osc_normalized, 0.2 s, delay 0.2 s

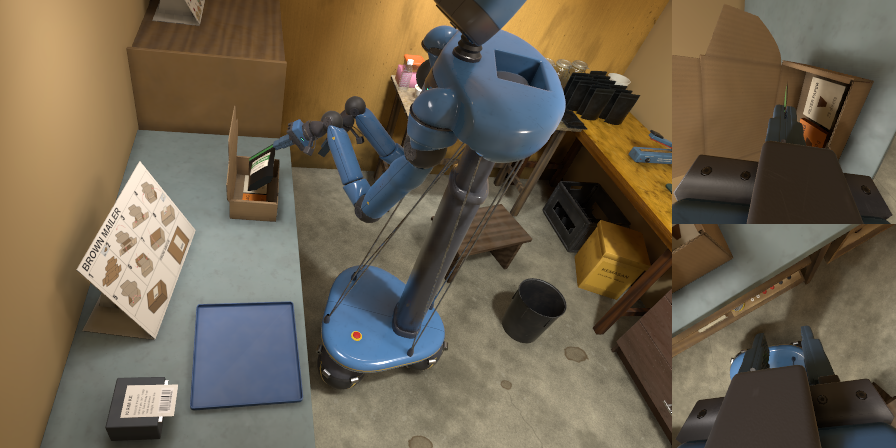R 396 -192 925, 38 1 -93, 0 -100 -1, 40. L 546 -58 989, 79 6 -61, -60 -17 -79, 1. Base. Camera 211 1308 1983, 4 -72 -69, -97 -20 16

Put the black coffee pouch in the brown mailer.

[0.000, 0.000, 0.000, 0.000, 0.000, 0.000, 0.14, 0.090, 0.025, -0.132, 0.003, -0.003, -0.001, 0.95, 0.000, 0.000, 0.000]
